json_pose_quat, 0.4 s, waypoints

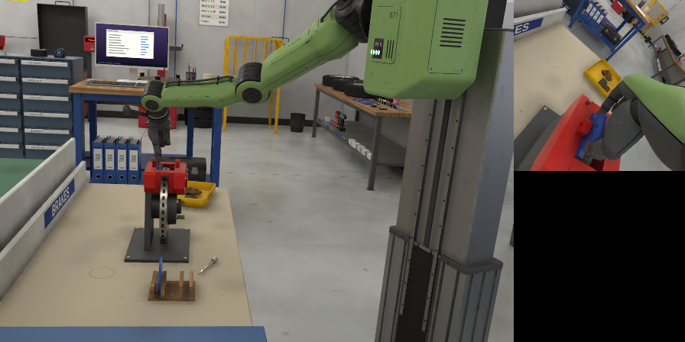R 406 -676 298, -10 4 -99, -32 -95 0, 27, tips 15 18 124, 15 75 125, 6 45 63, -10 43 56. Base. Camera 808 870 679, -42 -87 -25, -91 42 6
{"arm": {"position": [0.406, -0.676, 0.298], "rotation": [0.011, -0.985, 0.163, 0.053], "gripper": 0.027, "thumb": [0.015, 0.018, 0.124], "index": [0.015, 0.075, 0.125], "middle": [0.006, 0.045, 0.063], "ring": [-0.010, 0.043, 0.056]}, "base": [0.000, 0.000, 0.000]}

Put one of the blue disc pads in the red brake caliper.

{"arm": {"position": [0.406, -0.677, 0.290], "rotation": [0.009, -0.986, 0.163, 0.043], "gripper": 0.012, "thumb": [0.017, 0.037, 0.120], "index": [0.017, 0.056, 0.121]}, "base": [0.000, 0.000, -0.001]}
